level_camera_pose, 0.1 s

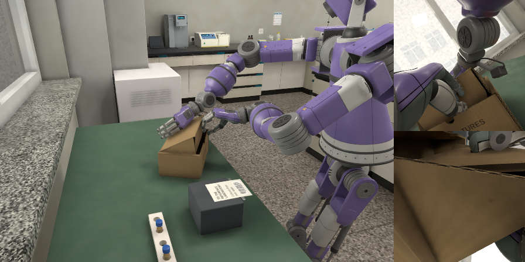R -133 456 1055, -82 56 6, -14 -10 -99, 42, tips 15 18 125, 21 75 125, 4 75 125, -13 75 121. L 37 436 1040, -64 77 5, 77 64 -5, 10, tips 15 -33 125, 21 -62 126, 4 -56 124, -13 -61 122. Base. Camera 1455, 0 39 92, 100 1 0
R467614514418556506486490401042t500500500i500500500m500500500r500500500 L509609510436577505577564495010t500500500i500500500m500500500r500500500 B500500500

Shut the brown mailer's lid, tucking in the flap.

R467615514416554506486489401042t501500500m500499500 L509609510436577505576564495015i500499500m500491503
